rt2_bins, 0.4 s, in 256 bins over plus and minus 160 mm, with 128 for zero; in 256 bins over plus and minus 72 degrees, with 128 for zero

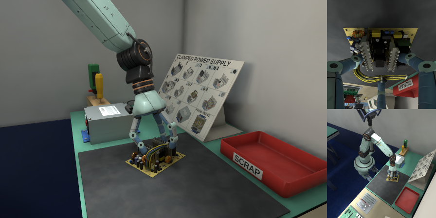R 456 -33 52, 16 -34 -93, 98 -5 18, 75, tips 0 -46 147, 39 23 146, -39 22 146. Base. Camera 247 -522 330, 39 87 -31, 91 -41 1

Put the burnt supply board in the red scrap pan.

0 128 128 128 128 128 128 134 128 126 128 129 129 128 132 126 128 128 128 128
